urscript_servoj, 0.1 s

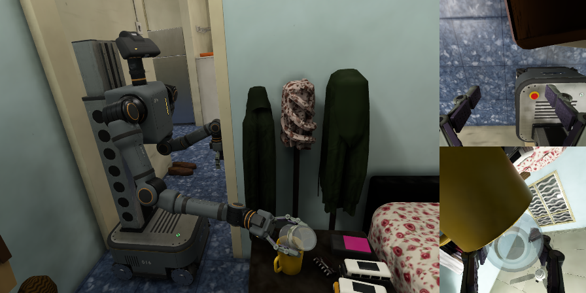R joints 12 13 70 -100 -32 149, 665 -436 559, 83 -55 9, 40 70 59, 65. L joints -16 0 131 0 -115 0, 322 217 470, 0 0 -100, 0 -100 0, 106. Torso joints 363. Camera 583 -977 1060, -19 91 -37, 98 17 -10
servoj([0.2096, 0.2186, 1.2296, -1.7465, -0.5540, 2.5997]) # right
rq_move(98) # right
servoj([-0.2833, 0.0002, 2.2834, -0.0010, -2.0000, -0.0006]) # left
rq_move(0) # left
set_torso([0.363])

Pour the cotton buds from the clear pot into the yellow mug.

servoj([0.1927, 0.2515, 1.3296, -1.3854, -0.5455, 2.3433]) # right
rq_move(139) # right
